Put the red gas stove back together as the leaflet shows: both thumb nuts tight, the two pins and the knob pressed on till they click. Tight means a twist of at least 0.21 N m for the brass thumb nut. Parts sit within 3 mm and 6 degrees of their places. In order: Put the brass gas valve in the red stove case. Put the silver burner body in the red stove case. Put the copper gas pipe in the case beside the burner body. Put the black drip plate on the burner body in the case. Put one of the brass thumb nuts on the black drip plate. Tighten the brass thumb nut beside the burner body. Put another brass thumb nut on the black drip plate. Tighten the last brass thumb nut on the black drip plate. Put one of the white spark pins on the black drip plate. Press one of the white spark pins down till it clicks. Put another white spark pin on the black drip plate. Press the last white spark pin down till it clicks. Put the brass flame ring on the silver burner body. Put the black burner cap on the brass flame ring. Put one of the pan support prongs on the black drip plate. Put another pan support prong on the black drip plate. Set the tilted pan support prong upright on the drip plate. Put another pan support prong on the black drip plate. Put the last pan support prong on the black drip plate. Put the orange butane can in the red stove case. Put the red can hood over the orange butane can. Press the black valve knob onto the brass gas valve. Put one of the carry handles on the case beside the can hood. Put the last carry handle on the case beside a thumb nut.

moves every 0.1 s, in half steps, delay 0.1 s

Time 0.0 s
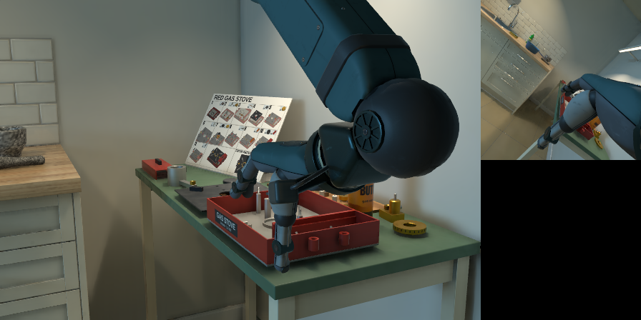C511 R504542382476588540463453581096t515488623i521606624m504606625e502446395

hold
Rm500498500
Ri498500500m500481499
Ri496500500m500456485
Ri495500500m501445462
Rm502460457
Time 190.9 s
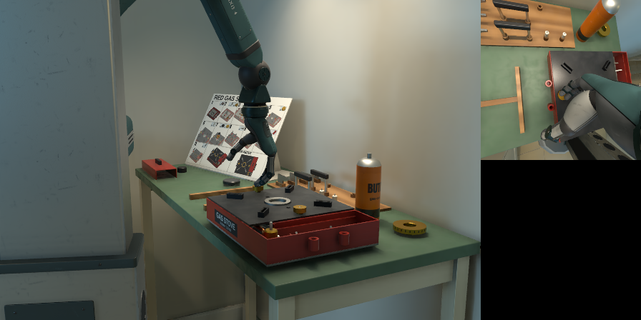C511 R502562550448580530570560461080t515498624i521593625m503594625e466432510

R521510513499610502500
R522510509499610502500i502517496
R524512504499612502500
R526512498499612502500m501504500
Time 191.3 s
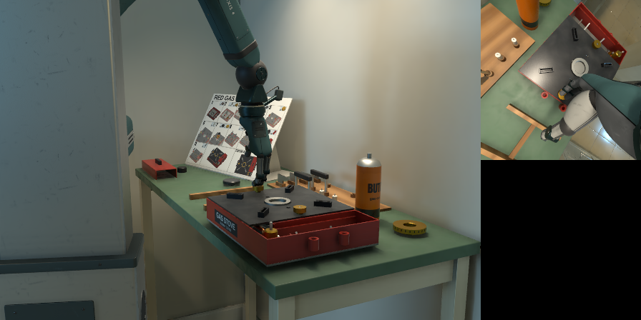C511 R509562554492580560511560421082t515498624i521595625m503596625e465433512

R524512491499612502500
R521510488500606500500i502516496m501503500
R512502489500566500500
R502496494500516500500
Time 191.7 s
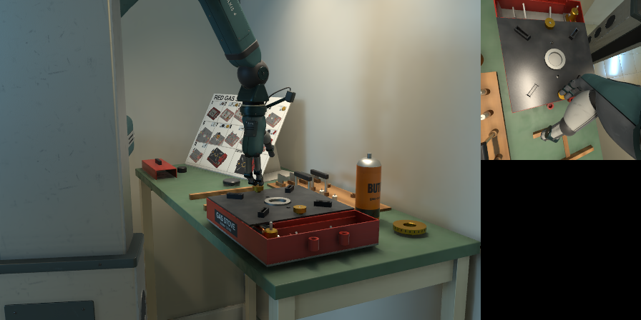C511 R515562553536580548452560436083t515498624i521596625m504597625e465433513

R491496501501460498500i502513497m500499500
R483498507501414498500i501507498m500497500
R479500506500394500500i501503500
R480502504500392500500i501499501
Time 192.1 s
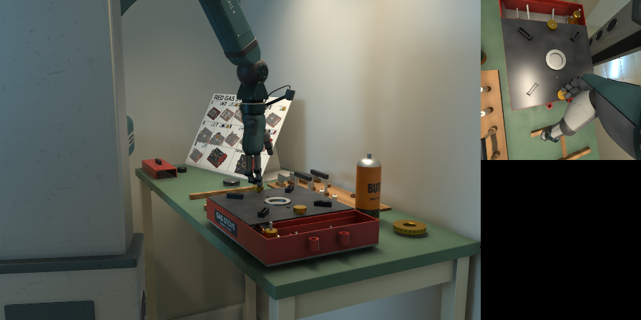C511 R512561554514580558481560422089t515498624i522608622m505596625e465432512

R479500500500392500500i499489503
R477500495500392500500i499488502
R478500491500392500500i499490502
R480502489500392500500i499492501
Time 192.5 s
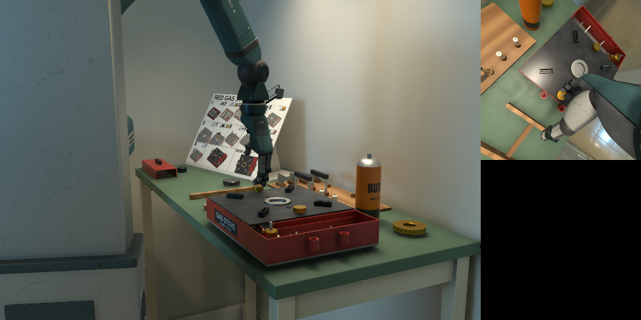C511 R506561553472580553536560429085t515499624i522602624m505596625e465432511

R486502485500390500500i499497500
R490500480500390500500i500499500
R492500479500392500500i500501500
R497500478500390500500
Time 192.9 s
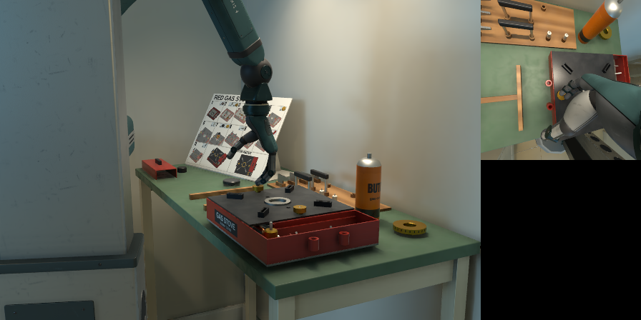C511 R502561548442580516577560479081t515498624i521594625m505596625e466432510

R503500478500390500500
R507500477500390500500
R509500480500390500500
R514500483500388500500
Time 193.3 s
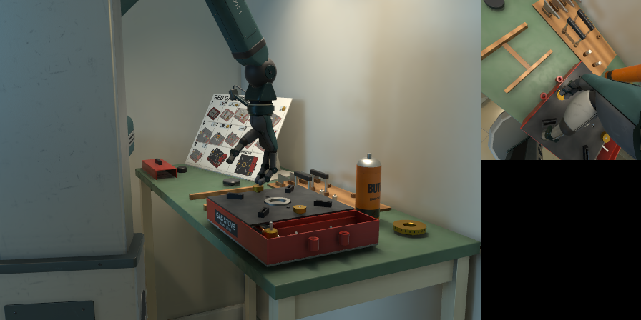C511 R503561541453580463563560549082t515498624i521595625m505596625e467433510

R519500487500386500500
R521500488500386500500
R523500495500388500500
R523500499500386500500
